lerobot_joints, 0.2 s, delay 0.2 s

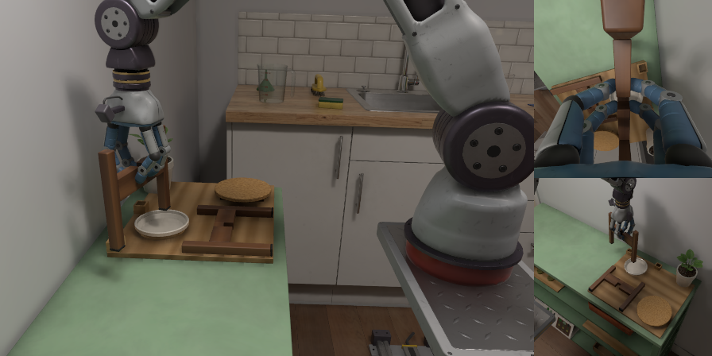R joints 12 29 101 0 49 3, 826 -113 176, 1 -1 -100, 97 -26 1, 11, tips 18 -13 145, 18 14 146, -18 14 145, -18 -13 145. Torso joints 408. Camera 599 613 451, 0 -93 -36, -100 -1 3
{"j1.pos": 11.6, "j2.pos": 28.8, "j3.pos": 101.5, "j4.pos": -0.3, "j5.pos": 49.1, "j6.pos": 3.4, "grip.pos": 9, "thumb_x.pos": 18.4, "thumb_y.pos": -13.0, "thumb_z.pos": 145.1, "index_x.pos": 18.4, "index_y.pos": 13.9, "index_z.pos": 145.5, "middle_x.pos": -18.4, "middle_y.pos": 13.7, "middle_z.pos": 145.5, "ring_x.pos": -18.4, "ring_y.pos": -13.2, "ring_z.pos": 145.1, "t1.pos": 408.0}

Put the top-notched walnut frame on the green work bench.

{"j1.pos": 3.1, "j2.pos": 23.1, "j3.pos": 114.4, "j4.pos": 0.3, "j5.pos": 41.3, "j6.pos": 22.3, "grip.pos": 0, "thumb_x.pos": 18.4, "thumb_y.pos": 18.9, "thumb_z.pos": 124.9, "index_x.pos": 18.4, "index_y.pos": -30.3, "index_z.pos": 112.9, "middle_x.pos": -18.4, "middle_y.pos": -30.8, "middle_z.pos": 112.9, "ring_x.pos": -18.4, "ring_y.pos": 30.5, "ring_z.pos": 113.4, "t1.pos": 408.1}
